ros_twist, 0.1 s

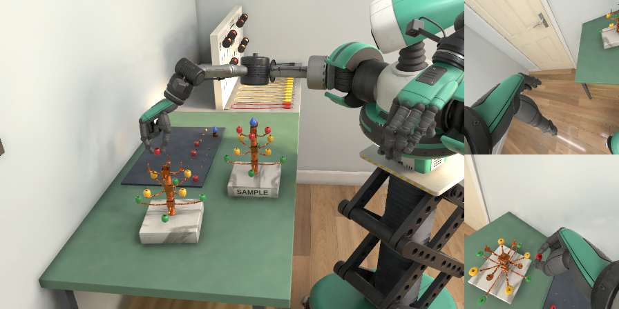R 677 -289 1025, 13 23 -97, 87 -49 0, 5, tips 16 32 124, 16 60 125, 7 45 63, -10 42 56, -22 42 51. L 401 269 1187, 0 0 -100, -100 0 0, 96, tips 15 12 123, 21 -106 124, 4 -106 125, -13 -107 122, -28 -104 102. Base. Camera 995 698 1537, -43 -77 -47, -86 51 -6

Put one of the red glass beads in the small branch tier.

right_twist: {linear: {x: 0.098, y: 0.120, z: 0.075}, angular: {x: 0.00, y: 0.00, z: 0.00}}
right_gripper: {position: 0.000}
right_thumb: {thumb_x: 0.000, thumb_y: 0.000, thumb_z: 0.000}
right_index: {index_x: 0.000, index_y: 0.000, index_z: 0.000}
right_middle: {middle_x: 0.000, middle_y: 0.000, middle_z: 0.000}
right_ring: {ring_x: 0.000, ring_y: 0.000, ring_z: 0.000}
right_little: {little_x: 0.000, little_y: 0.000, little_z: 0.000}
left_twist: {linear: {x: 0.000, y: 0.000, z: 0.000}, angular: {x: 0.00, y: 0.00, z: 0.00}}
left_gripper: {position: 0.096}
left_thumb: {thumb_x: 0.000, thumb_y: 0.000, thumb_z: 0.000}
left_index: {index_x: 0.000, index_y: 0.000, index_z: 0.000}
left_middle: {middle_x: 0.000, middle_y: 0.000, middle_z: 0.000}
left_ring: {ring_x: 0.000, ring_y: 0.000, ring_z: 0.000}
left_little: {little_x: 0.000, little_y: 0.000, little_z: 0.000}
cmd_vel: {linear: {x: 0.000, y: 0.000}, angular: {z: 0.00}}
